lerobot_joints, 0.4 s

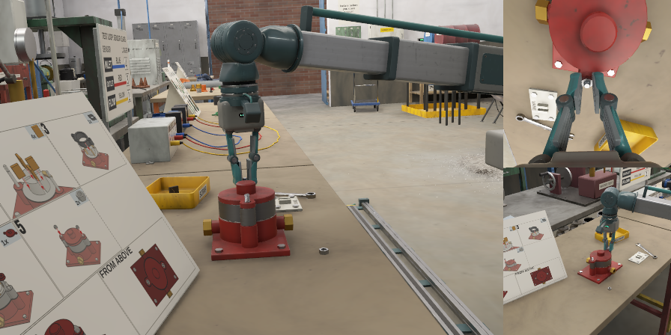R joints -22 98 173 173 0 -98 101, 789 301 96, 0 0 -100, 98 19 0, 12. Torso joints 522. Base. Camera 829 1253 302, -5 -98 -20, -100 7 -5
{"j1.pos": -22.2, "j2.pos": 98.0, "j3.pos": 173.1, "j4.pos": 173.1, "j5.pos": -0.1, "j6.pos": -98.2, "j7.pos": 101.4, "grip.pos": 13, "t1.pos": 522.3, "forward.pos": 0.0, "left.pos": 0.0, "turn_left.pos": 0.0}

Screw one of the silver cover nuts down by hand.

{"j1.pos": -22.2, "j2.pos": 98.0, "j3.pos": 173.2, "j4.pos": 173.2, "j5.pos": 0.0, "j6.pos": -98.2, "j7.pos": 124.3, "grip.pos": 7, "t1.pos": 522.3, "forward.pos": 0.0, "left.pos": -0.1, "turn_left.pos": 0.0}
